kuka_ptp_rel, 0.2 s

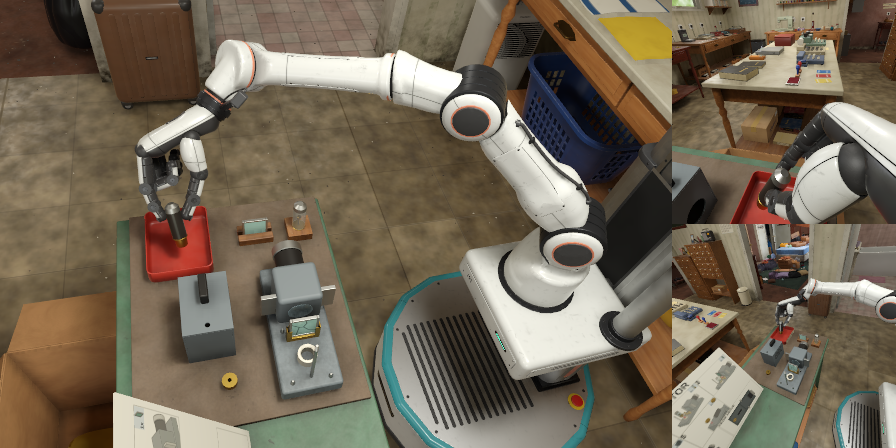R joints 31 43 59 35 72 -55, 806 -190 124, 10 60 -79, 99 -9 6, 12, tips 22 41 177, 22 85 178, 10 64 89, -14 61 80, -31 60 72. Torso joints 320. Base. Camera 760 455 893, -25 -57 -78, -96 26 11

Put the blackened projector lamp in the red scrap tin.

PTP_REL {A1 0.19, A2 0.64, A3 1.27, A4 1.11, A5 -0.73, A6 -1.90}
GRIP(0.0)
SET_thumb({thumb_x -0.5, thumb_y -1.1, thumb_z 0.0})
SET_index({index_x -0.3, index_y 2.8, index_z 0.9})
